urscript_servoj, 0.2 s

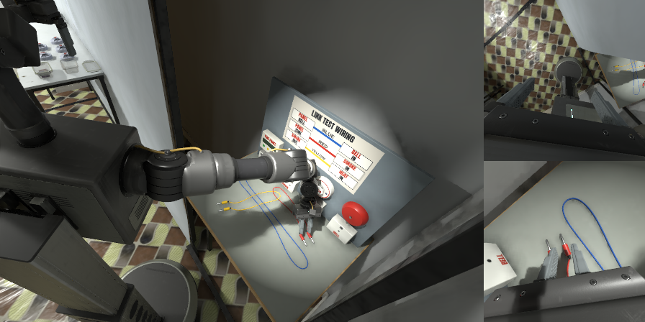R joints 70 63 -127 49 -68 14 -115, 255 -742 926, -48 -14 -86, -28 96 0, 27. L joints 167 18 -119 104 -77 70 164, 355 168 1540, 0 0 -100, 0 -100 0, 110. Torso joints 922. Base. Camera -262 -444 1842, 69 3 -72, 13 -99 9
servoj([1.2160, 1.0919, -2.2183, 0.8577, -1.1890, 0.2411, -2.0001]) # right
rq_move(194) # right
servoj([2.9193, 0.3090, -2.0820, 1.8127, -1.3458, 1.2177, 2.8625]) # left
rq_move(0) # left
set_torso([0.922])
set_base([0.000, 0.000, 0.0000])

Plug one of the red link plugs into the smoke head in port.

servoj([1.1255, 1.0334, -2.2187, 0.7627, -1.1312, 0.2999, -1.9989]) # right
servoj([2.9189, 0.3079, -2.0828, 1.8114, -1.3458, 1.2178, 2.8615]) # left
set_base([0.000, 0.000, -0.0002])
